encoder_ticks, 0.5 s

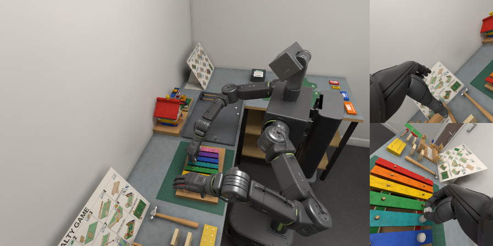R joints 76 -4 -93 81 68 -50 15, 427 226 899, -1 -1 -100, 27 96 -1, 9, tips 12 28 104, 21 47 105, 6 50 105, -9 36 47, -18 35 43. L joints 105 128 -68 112 109 -69 -14, 280 553 1179, 35 0 -94, -94 0 -35, 81, tips 13 10 103, 18 -89 104, 3 -90 105, -11 -90 102, -24 -88 86. Torso joints 719. Base. Camera 65 919 1845, 38 -65 -66, -89 -45 -7
2917,2001,986,2970,2823,1481,2222,9,12,28,104,21,47,105,6,50,105,-9,36,47,-18,35,43,3243,3504,1272,3327,3286,1263,1885,81,13,10,103,18,-89,104,3,-90,105,-11,-90,102,-24,-88,86,719,0,0,2048

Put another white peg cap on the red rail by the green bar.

2883,1940,988,2883,2794,1495,2216,0,12,36,102,20,44,104,5,46,104,-9,37,47,-18,35,43,3243,3503,1274,3326,3287,1262,1885,81,13,10,103,18,-89,104,3,-90,105,-11,-90,102,-24,-88,86,718,0,0,2048
